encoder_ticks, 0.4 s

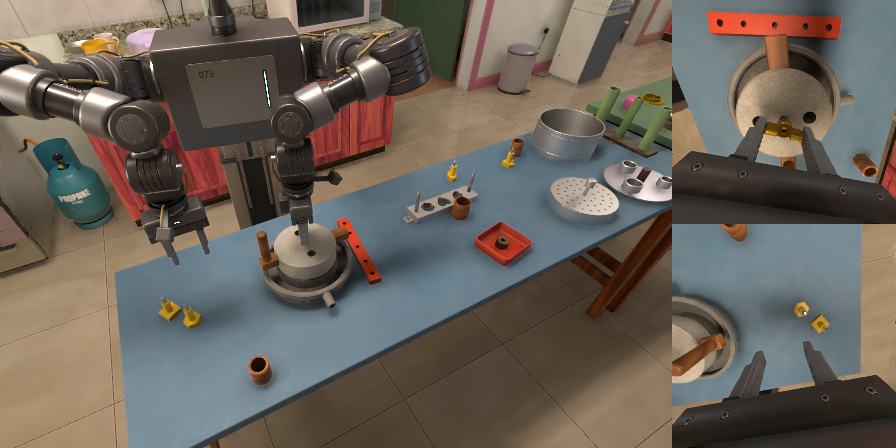R joints 116 20 -116 108 -66 19 -16, 503 -159 191, 0 0 -100, 20 -98 0, 53. L joints 108 13 -109 111 -70 11 91, 462 89 148, 0 0 -100, 99 -11 0, 48. Torso joints 763. Base. Camera 1101 12 762, -71 17 -68, 26 97 -2
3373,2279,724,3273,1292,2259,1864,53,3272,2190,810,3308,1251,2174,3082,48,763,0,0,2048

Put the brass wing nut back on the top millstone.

3373,2279,724,3273,1291,2258,1864,53,3253,2187,802,3305,1257,2153,3081,38,763,0,0,2048
